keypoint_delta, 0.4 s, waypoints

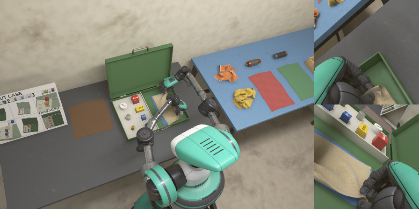R 253 1603 1151, -12 99 -6, -92 -14 -36, 10, tips 15 35 124, 21 60 125, 4 60 125, -12 59 121, -28 61 109. L 333 1600 973, -13 99 -6, -89 -15 -42, 2, tips 16 -40 123, 21 -57 125, 4 -58 125, -13 -56 122, -28 -58 109. Base. Camera 1637, 10 83 54, 99 -12 0

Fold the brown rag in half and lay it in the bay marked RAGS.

R494499498524501509499501499t500492500i500507500m500506500r500508500l501507500 L492498497495501497531502514t500512502i500491501m500493501r500491500l501490500 B500500500
